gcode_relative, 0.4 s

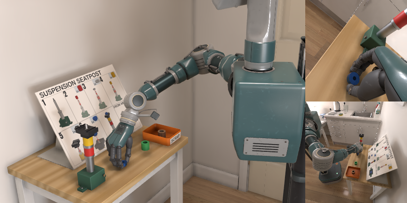R 480 -191 776, 1 -1 -100, 41 91 0, 23, tips 15 26 125, 24 64 126, 6 64 126, -10 41 66, -21 39 60. Base. Camera 137 979 1469, 18 -92 -36, -98 -18 -3

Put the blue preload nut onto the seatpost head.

G91 G1 X0.9 Y-0.2 Z22.3 A0.0 B0.0 C0.0 S6.2
M100 (thumb) 0.3 10.2 -3.3
M100 (index) -1.1 -7.3 -1.8
M100 (middle) 0.0 -4.4 -1.7
M100 (ring) 0.1 -0.1 -4.3
M100 (little) 1.0 0.5 -4.0
